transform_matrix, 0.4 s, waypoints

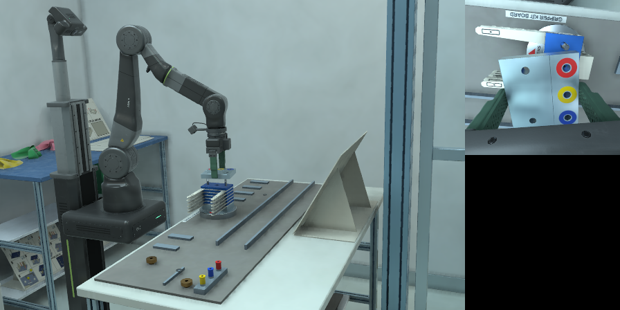R 443 38 170, 0 -1 -100, -18 98 -1, 88. Base. Camera 1189 -1470 585, -41 89 -21, 91 41 -4
matrix: -0.984 -0.175 0.004 0.443 -0.175 0.984 -0.011 0.038 -0.002 -0.011 -1.000 0.170; gripper: 0.088
base: 0.000 0.000 0.000

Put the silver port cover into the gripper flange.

matrix: -1.000 0.003 0.000 0.421 0.003 1.000 -0.006 0.081 0.000 -0.006 -1.000 0.163; gripper: 0.078
